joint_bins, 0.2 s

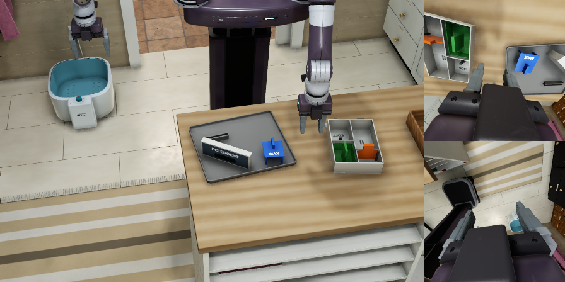R joints 67 23 26 101 0 31 -68, 204 -514 230, 0 0 -100, 0 -100 0, 94. L joints -4 53 13 80 -2 34 4, 526 173 137, 0 1 -100, -4 -100 -1, 45. Torso joints 862. Base. Camera 1766 -179 1361, -70 2 -71, 6 100 -2

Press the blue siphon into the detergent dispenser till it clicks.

128 128 128 128 128 128 128 255 105 127 131 131 128 124 156 122 128 128 128 128
